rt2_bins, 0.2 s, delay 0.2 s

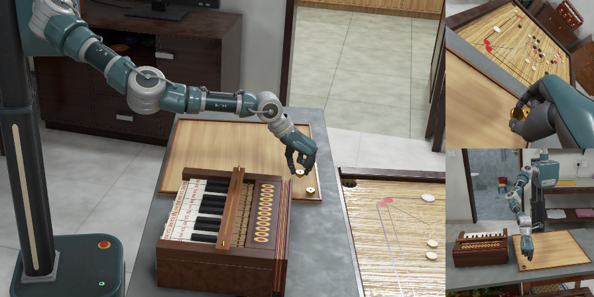R 728 -399 59, -2 -2 -100, 98 -18 -2, 9, tips 15 30 124, 15 65 125, 6 44 63, -10 43 56, -22 42 51. Base. Camera 310 -1855 960, 12 86 -49, 99 -12 2

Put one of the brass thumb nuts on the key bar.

0 124 125 154 128 128 128 255 128 128 128 128 128 128 128 128 128 128 128 128 128 128 128 128 128 128
